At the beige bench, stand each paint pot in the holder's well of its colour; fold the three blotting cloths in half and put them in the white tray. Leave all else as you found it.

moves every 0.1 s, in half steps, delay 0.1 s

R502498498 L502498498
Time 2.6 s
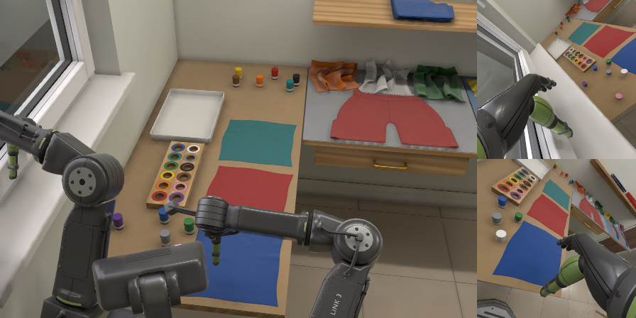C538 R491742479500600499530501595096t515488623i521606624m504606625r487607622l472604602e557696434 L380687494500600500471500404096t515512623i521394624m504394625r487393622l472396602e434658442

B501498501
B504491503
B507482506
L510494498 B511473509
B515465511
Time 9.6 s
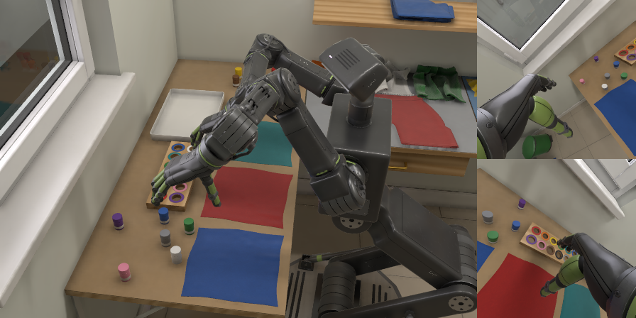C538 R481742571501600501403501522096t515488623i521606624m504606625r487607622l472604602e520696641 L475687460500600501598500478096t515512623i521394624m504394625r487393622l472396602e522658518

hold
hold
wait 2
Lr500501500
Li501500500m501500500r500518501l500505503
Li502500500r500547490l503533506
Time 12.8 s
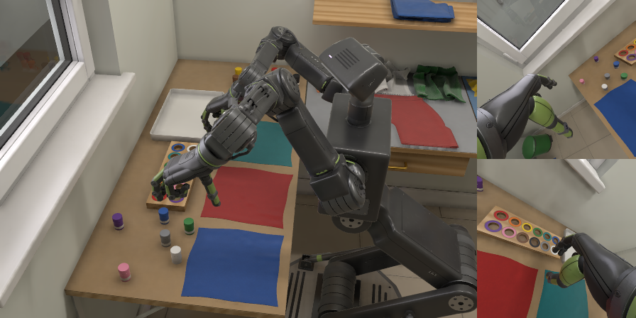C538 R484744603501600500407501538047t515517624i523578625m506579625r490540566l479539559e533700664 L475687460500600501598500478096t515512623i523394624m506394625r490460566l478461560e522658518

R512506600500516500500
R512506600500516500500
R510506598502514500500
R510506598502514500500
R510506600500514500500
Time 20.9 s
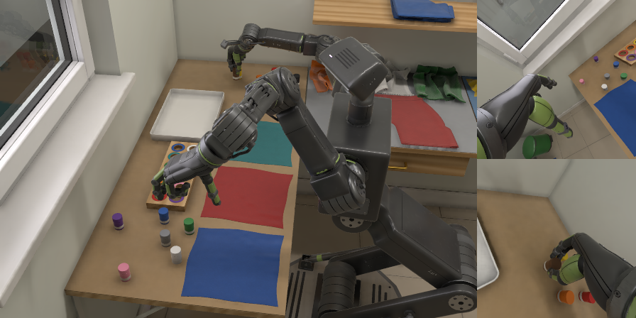C538 R495763737500600500455500589021t515526624i524561625m506564625r490542556l478542551e579720691 L475686461500600500598500478096t515512623i523394624m506394625r490460566l478461560e522658518

R488462453500492498500
R484476432500490498500
R479488417500486500500
R477494409500486500500e498492498
R476498405500484500500
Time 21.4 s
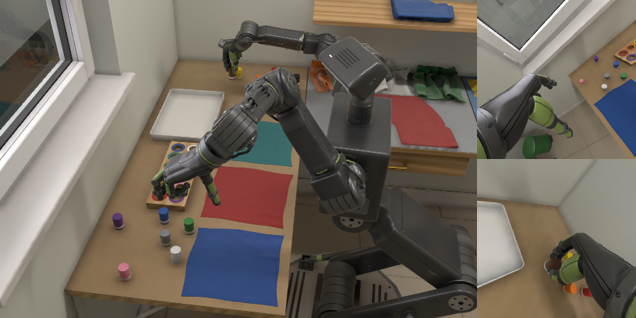C538 R491758721500600500447500585021t515526624i524561625m507564625r490543556l478542551e580720691 L475686461500600500598500478096t515512623i523394624m506394625r490460566l478461560e522658518

R478498404500484500500
R478498404500486500500
R476498405500484500500
R476498405498484500500
R476498403498484500500
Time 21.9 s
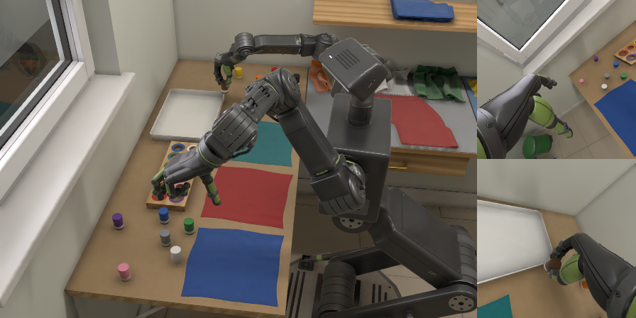C538 R484758696500600501435499576021t515526624i524561625m507564625r490543556l478542551e576718691 L475686461500600500598500478096t515512623i523394624m506394625r490460566l478461560e522659518

R476498405500484500500
R476496405500484498500
R476496405500486500500e456484487
R476498405500486500500
R476498405498484500500t502515496m499494498
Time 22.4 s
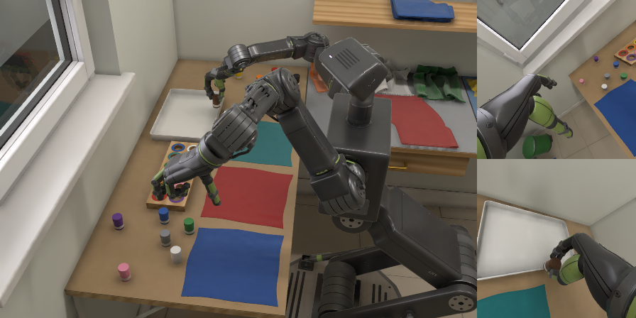C538 R476758668500600501424500565021t515526624i524561625m507564625r490543556l478542551e563715687 L475686461500600500598500478096t515512623i523394624m506394625r490460566l478461560e522658518

R478500404498484500500
R478498404500484500500
R476496405500484500500
R476496405500484500500
R478498404500484500500e446486464
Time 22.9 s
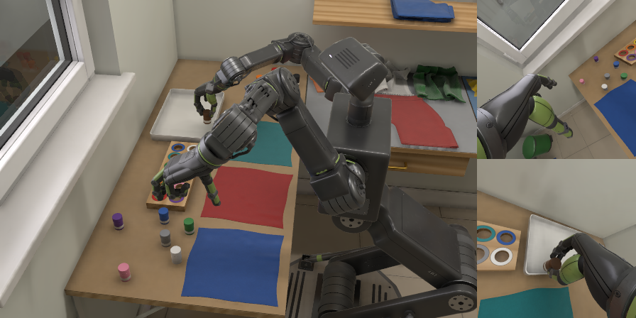C538 R470758645500600500416500554021t516526624i524561625m506564625r490543556l478542551e552714682 L475687460500600500598500478096t515512623i523394624m506394625r490460566l478461560e522658518

R478498404498484500500
R479498406498484500500
R479498406500486500500
R478498404500486500500
R476498405500484500500
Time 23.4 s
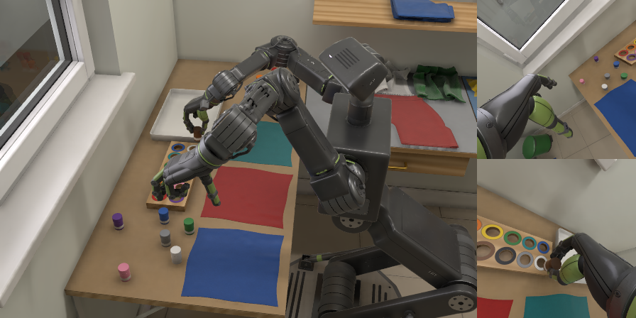C538 R463758620501600500409500542021t516526624i524561625m506564625r490543556l478542551e536711671 L474687460500600500598500478096t515512623i523394624m506394625r490460566l478461560e522658518

R477498407500484500500
R479496408498484502500
R479498410498484502500
R480502414500486500500
R483510430500488500500
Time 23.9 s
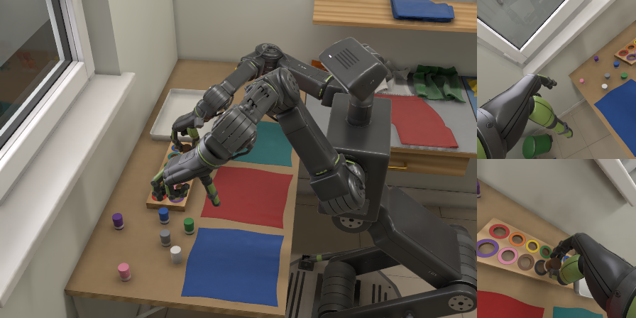C538 R456759595500600500404500528021t516526624i524561625m506564625r490543556l478542551e523710655 L475687460500600500598500478096t515512623i523394624m506394625r490460566l478461560e522658518

R489516447498492500500
R494522471498496500500
R500524488500498502500
R502520498500498502500
R502512500
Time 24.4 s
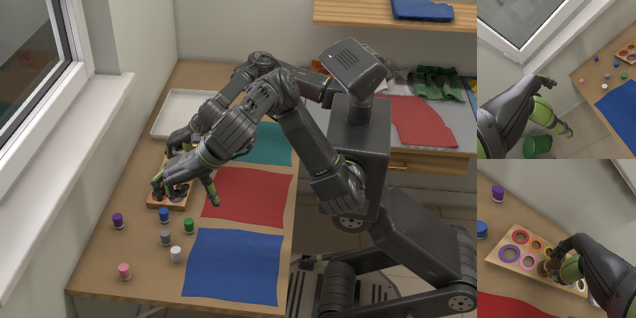C538 R454764584500600500403500523021t516526624i524561625m506564625r490543556l478542551e517713646 L474687460500600501598500478096t515512623i523394624m506394625r490460566l478461560e522658518

hold
R502500502
hold
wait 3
R503498504
R503498505
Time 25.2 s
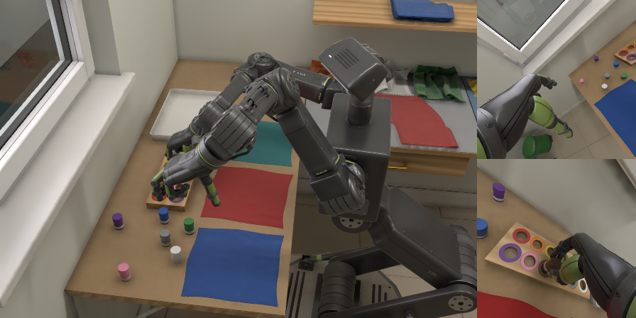C538 R454766584500600500403500523021t516526624i524561625m506564625r490543556l478542551e517714646 L474687460500600501598500478096t515512623i523394624m506394625r490460566l478461560e522658518

hold
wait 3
R502500502
R504502501
R505504503
R502504502
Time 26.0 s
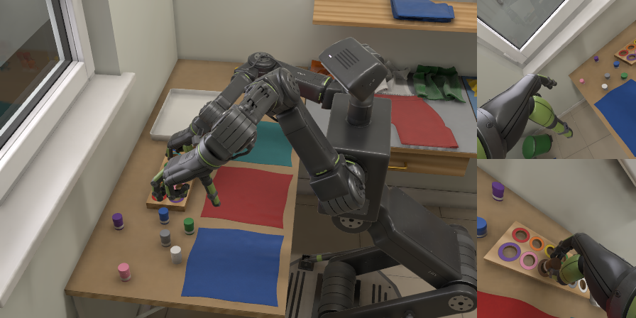C538 R454766585500600500403500523021t516526624i524561625m506564625r490543556l478542551e517714646 L474687460500600501598500478096t515512623i523394624m506394625r490460566l478461560e522658518

R502506502
R502506502
R502506502
R502506500
R502508500
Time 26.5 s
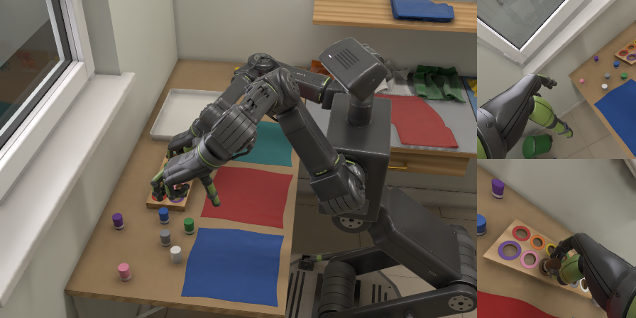C538 R454768585500600500403500523021t516526624i524561625m506564625r490543556l478542551e517715647 L474687460500600501598500478096t515512623i523394624m506394625r490460566l478461560e522658518

R502506502
R502506502
R502506502
hold
R502500502
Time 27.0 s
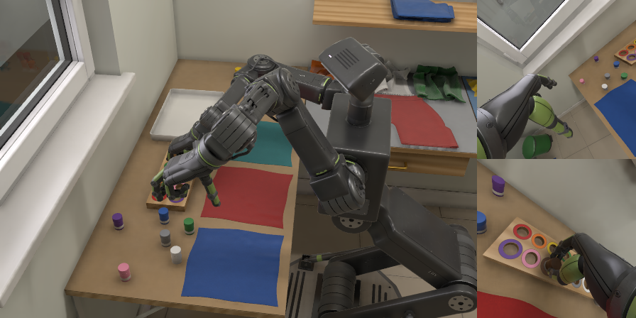C538 R454771585500600500403500523021t516526624i524561625m506564625r490543556l478542551e517716646 L474687460500600501598500478096t515512623i523394624m506394625r490460566l478461560e522658518

R502500502
hold
R502500502
R500500502
R500502502
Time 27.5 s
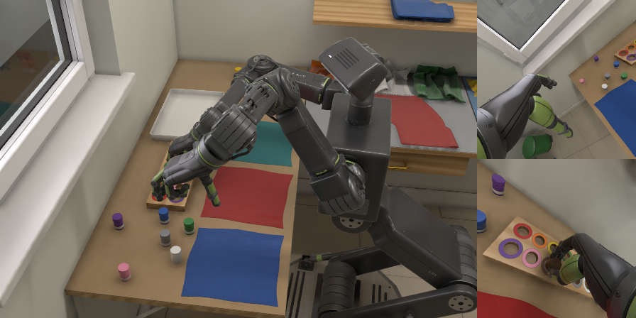C538 R454771585500600500403500523021t516526624i524561625m506564625r490543556l478542551e517717647 L474687460500600501598500478096t515512623i523394624m506394625r490460566l478461560e522658518

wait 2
Rt501512497i499494498m500495498
Rt500505499i500498499m500498499
Rt500499500i500501500m500501500
Rt500497500i500503500m500503500
Rt500495500i500505500m500505500
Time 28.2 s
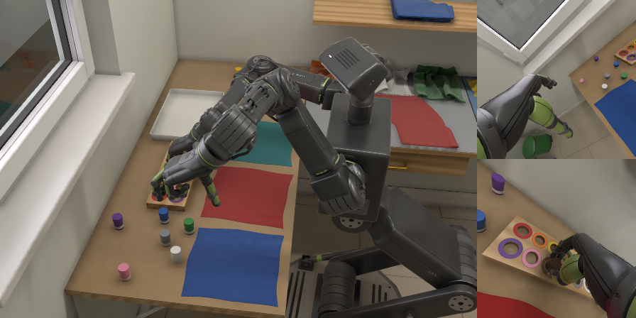C538 R454772585500600500403500523024t515525624i524563626m506565625r490543556l478542551e517717647 L474687460500600501598500478096t515512623i523394624m506394625r490460566l478461560e522658518

Rt500493500i500511500m500507500r500498503l500499501
Rt500497500i500508500m500505500r500498506l501498505
Rt499500500r500499505l500499504
Rt500502500r500500503l501499506
Rr500500502
